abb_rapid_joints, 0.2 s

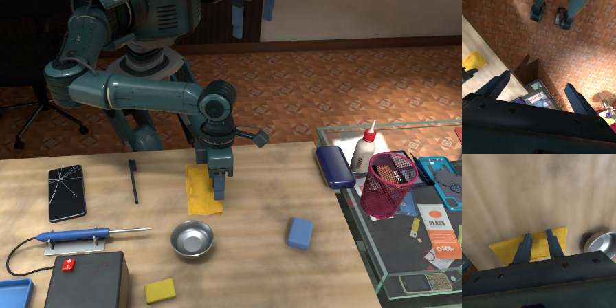R joints 91 51 -88 79 -98 91 -18, 554 -355 967, 9 -10 -99, 71 -69 14, 30. L joints 116 1 -78 71 -69 109 -104, 412 -55 1189, 0 0 -100, 0 100 0, 110. Torso joints 381. Camera 916 -796 1597, -44 59 -68, 79 62 2
T_ROB_R: MoveAbsJ [90.9,50.8,-88.2,78.8,-97.6,90.8,-17.7], vmax, fine, tool0;
T_ROB_R: g_MoveTo 29.6;
T_ROB_L: MoveAbsJ [115.6,0.9,-78.3,71.0,-68.6,108.7,-103.7], vmax, fine, tool0;
T_ROB_L: g_MoveTo 110.0;
Set_torso [381.2];

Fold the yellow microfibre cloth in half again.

T_ROB_R: MoveAbsJ [91.9,50.1,-87.3,74.8,-95.2,93.1,-21.1], vmax, fine, tool0;
T_ROB_R: g_MoveTo 29.7;
T_ROB_L: MoveAbsJ [115.6,0.8,-78.3,70.9,-68.6,108.7,-103.7], vmax, fine, tool0;
